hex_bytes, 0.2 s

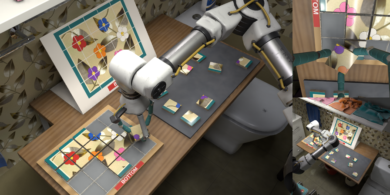R -15 795 576, 8 99 9, -38 -5 92, 54, tips 0 -30 199, 30 18 200, -31 17 200. Base. Camera 859, 1 74 67, 100 -1 0

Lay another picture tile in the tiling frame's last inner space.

ACF7667C37E97C960AC62800800800800800800800800800800800800
